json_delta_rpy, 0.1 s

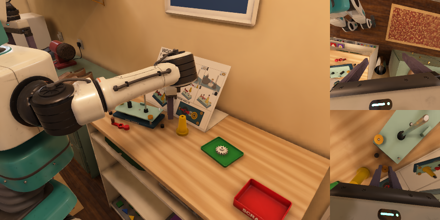R 560 -245 880, 0 0 -100, 85 52 0, 24. L 363 369 1133, 0 0 -100, 0 100 0, 128. Base. Camera -193 -625 1454, 74 40 -54, 46 -89 -3

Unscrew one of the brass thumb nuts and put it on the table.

{"right": {"position": {"x": 0.6, "y": -0.1, "z": -6.9}, "grip": 0.00}}
